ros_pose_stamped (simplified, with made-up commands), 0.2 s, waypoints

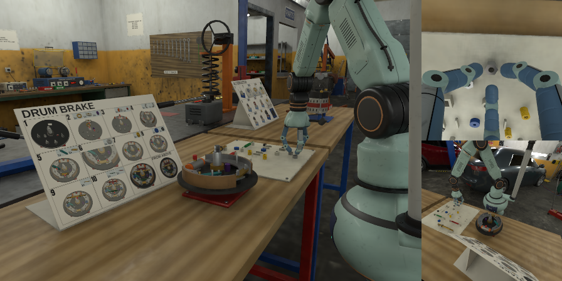R 268 -313 36, 0 0 -100, 47 88 -1, 26, tips 0 -21 147, 18 11 147, -18 11 147. Base. Camera -9 787 355, 49 -83 -25, -86 -51 -1
pose: {position: {x: 0.2682, y: -0.3126, z: 0.0358}, orientation: {x: -0.244, y: -0.970, z: 0.002, w: 0.001}}
gripper: {position: 0.0263}
thumb: {thumb_x: 0.0000, thumb_y: -0.0212, thumb_z: 0.1471}
index: {index_x: 0.0181, index_y: 0.0107, index_z: 0.1467}
middle: {middle_x: -0.0184, middle_y: 0.0107, middle_z: 0.1469}
base: {forward: 0.0000, left: 0.0000, turn_left: 0.000}

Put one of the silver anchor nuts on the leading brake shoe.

pose: {position: {x: 0.2678, y: -0.3136, z: 0.0198}, orientation: {x: -0.240, y: -0.971, z: 0.002, w: 0.001}}
gripper: {position: 0.0259}
thumb: {thumb_x: 0.0000, thumb_y: -0.0213, thumb_z: 0.1471}
index: {index_x: 0.0181, index_y: 0.0108, index_z: 0.1466}
middle: {middle_x: -0.0184, middle_y: 0.0108, middle_z: 0.1468}
base: {forward: 0.0001, left: 0.0000, turn_left: 0.000}
